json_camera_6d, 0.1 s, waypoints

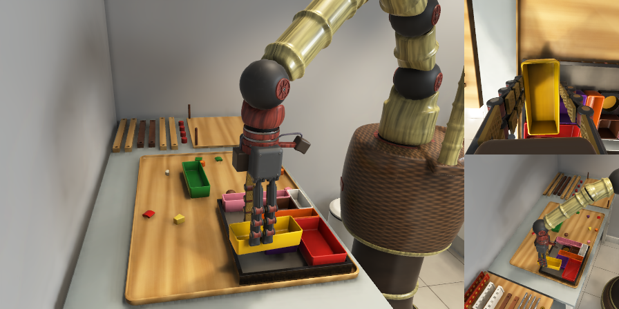R 45 138 707, -3 92 40, -29 -39 87, 57. Base. Camera 1379, 3 -92 -39
{"arm": {"position": [0.045, 0.138, 0.707], "rotation": [-0.957, 0.087, -0.275, -0.287, -0.391, 0.874], "gripper": 0.057}, "base": [0.000, 0.000, 0.000]}

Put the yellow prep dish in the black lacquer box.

{"arm": {"position": [0.067, 0.147, 0.711], "rotation": [-0.983, 0.055, -0.174, -0.182, -0.401, 0.898], "gripper": 0.050}, "base": [0.000, 0.000, 0.000]}
